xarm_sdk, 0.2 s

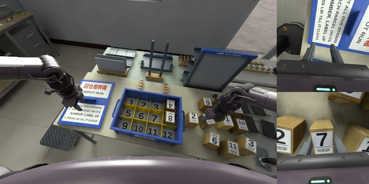R 390 -433 855, 0 0 -100, 15 -99 0, 51. L 433 323 963, 0 0 -100, 100 0 0, 40. Base. Head 0 54. Camera 129 -1 1514, 58 0 -81, 0 -100 0
right.set_servo_cartesian([390.4, -433.2, 854.7, -179.9, 0.2, 8.6])
right.set_gripper_position(397)
left.set_servo_cartesian([432.9, 323.2, 962.9, -179.9, 0.0, 89.8])
left.set_gripper_position(307)
base.move(0.0, 0.0, 0.0)
head.move(-0.1, 54.0)

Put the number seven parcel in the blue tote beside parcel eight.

right.set_servo_cartesian([390.3, -432.6, 854.7, -179.9, 0.2, 8.6])
right.set_gripper_position(367)
left.set_servo_cartesian([433.0, 323.3, 962.8, -179.9, 0.0, 89.8])
